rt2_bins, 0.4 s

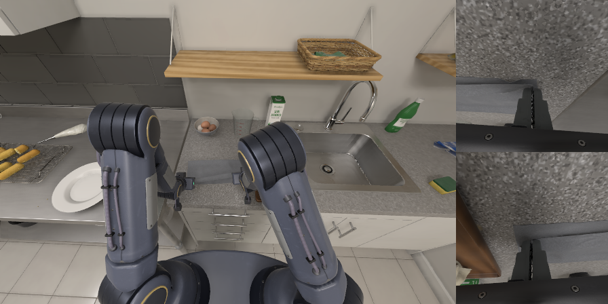R 509 -39 24, 63 11 -77, -17 99 0, 2. L 469 221 22, 64 0 -77, -1 100 0, 1. Base. Head 3 48. Camera 52 5 695, 67 3 -74, 5 -100 0

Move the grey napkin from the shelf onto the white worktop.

0 128 128 128 128 128 128 237 128 128 129 128 127 128 217 128 128 128 128 128
